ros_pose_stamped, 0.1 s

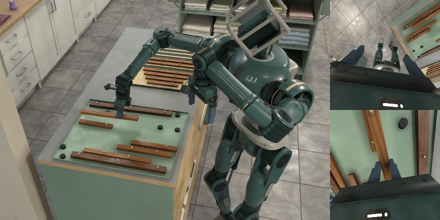R 498 -426 78, 15 -13 -98, -66 -75 0, 25. L 398 123 446, 0 0 -100, 0 -100 0, 110. Base. Camera 1014 972 1297, -38 -68 -63, -87 49 -1
right_pose: {position: {x: 0.4976, y: -0.4260, z: 0.0782}, orientation: {x: 0.931, y: -0.351, z: 0.094, w: 0.033}}
right_gripper: {position: 0.0252}
left_pose: {position: {x: 0.3981, y: 0.1226, z: 0.4463}, orientation: {x: 1.000, y: 0.001, z: 0.000, w: 0.000}}
left_gripper: {position: 0.1100}
base: {forward: 0.0000, left: 0.0000, turn_left: 0.000}

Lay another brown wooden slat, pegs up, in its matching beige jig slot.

right_pose: {position: {x: 0.4506, y: -0.4545, z: 0.0801}, orientation: {x: 0.931, y: -0.351, z: 0.092, w: 0.034}}
right_gripper: {position: 0.0003}
left_pose: {position: {x: 0.3982, y: 0.1228, z: 0.4464}, orientation: {x: 1.000, y: 0.000, z: 0.000, w: 0.000}}
